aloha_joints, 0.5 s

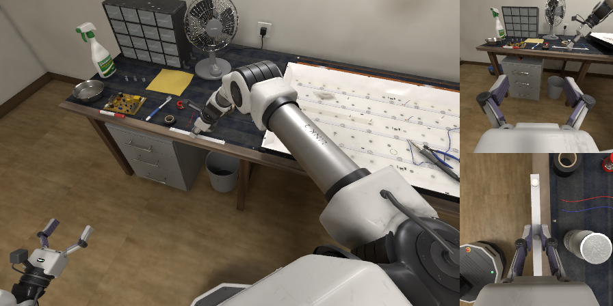R joints 94 2 54 55 -28 -93, 756 -185 61, 37 37 -85, 71 -71 0, 16. L joints 90 28 106 115 -93 -15, 531 270 116, 80 -60 -7, -60 -80 -2, 96. Torso joints 714. Camera 123 -32 766, 54 -27 -80, -45 -89 0
[1.570, 0.490, 1.846, 2.013, -1.622, -0.267, 1.00, 1.639, 0.031, 0.937, 0.952, -0.487, -1.630, 0.16, 0.714]

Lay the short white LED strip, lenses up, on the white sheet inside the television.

[1.570, 0.490, 1.846, 2.014, -1.621, -0.267, 1.00, 1.671, 0.031, 0.963, 0.937, -0.494, -1.615, 0.14, 0.714]
